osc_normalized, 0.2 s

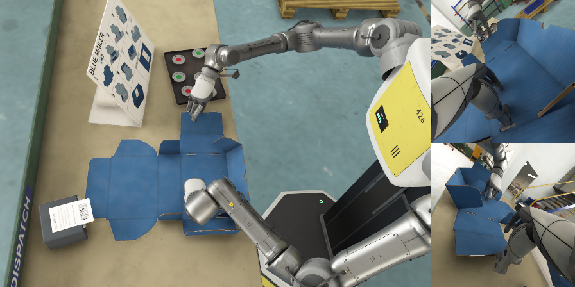R 587 -306 49, 16 26 -95, 48 82 30, 33, tips 14 14 123, 17 81 123, 7 47 80, -11 44 71. L 609 5 3, 1 1 -100, -5 100 1, 22, tips 15 -21 119, 18 -72 120, 7 -47 79, -11 -44 70. Base. Camera 725 492 1141, -15 -52 -84, -99 10 11

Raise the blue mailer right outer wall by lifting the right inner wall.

[-0.004, 0.065, 0.077, 0.000, 0.000, 0.000, 0.66, 0.001, 0.013, -0.009, 0.000, 0.000, 0.000, 0.000, 0.000, 0.000, 0.000, 0.000, 0.000, 0.000, 0.000, 0.000, 0.000, 0.000, 0.000, 0.50, 0.000, 0.000, 0.000, 0.000, 0.000, 0.000, 0.000, 0.000, 0.000, 0.000, 0.000, 0.000, 0.000, 0.000, 0.000]
